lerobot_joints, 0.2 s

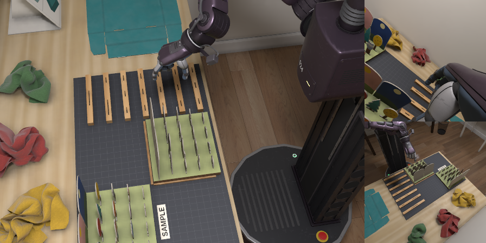R joints 126 31 -118 123 68 -69 101, 481 -52 262, 7 1 -100, 100 -5 7, 46, tips 13 -1 105, 13 79 105, 5 37 62, -9 34 55, -18 33 49. Torso joints 656. Base. Camera 571 720 1206, -9 -55 -83, -99 16 0
{"j1.pos": 125.8, "j2.pos": 31.1, "j3.pos": -117.7, "j4.pos": 123.5, "j5.pos": 68.1, "j6.pos": -69.0, "j7.pos": 100.6, "grip.pos": 58, "thumb_x.pos": 12.8, "thumb_y.pos": -0.9, "thumb_z.pos": 104.7, "index_x.pos": 12.8, "index_y.pos": 79.5, "index_z.pos": 105.3, "middle_x.pos": 5.5, "middle_y.pos": 36.8, "middle_z.pos": 62.3, "ring_x.pos": -8.7, "ring_y.pos": 33.8, "ring_z.pos": 55.1, "little_x.pos": -18.3, "little_y.pos": 33.3, "little_z.pos": 49.5, "t1.pos": 655.7, "forward.pos": 0.0, "left.pos": 0.0, "turn_left.pos": 0.0}

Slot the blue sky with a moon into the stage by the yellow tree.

{"j1.pos": 132.0, "j2.pos": 34.0, "j3.pos": -118.8, "j4.pos": 132.7, "j5.pos": 70.7, "j6.pos": -69.9, "j7.pos": 103.8, "grip.pos": 57, "thumb_x.pos": 12.8, "thumb_y.pos": -1.1, "thumb_z.pos": 104.5, "index_x.pos": 12.8, "index_y.pos": 79.7, "index_z.pos": 105.2, "middle_x.pos": 5.4, "middle_y.pos": 36.7, "middle_z.pos": 62.4, "ring_x.pos": -8.8, "ring_y.pos": 33.7, "ring_z.pos": 55.1, "little_x.pos": -17.8, "little_y.pos": 33.4, "little_z.pos": 48.6, "t1.pos": 656.5, "forward.pos": -0.1, "left.pos": 0.0, "turn_left.pos": 0.0}
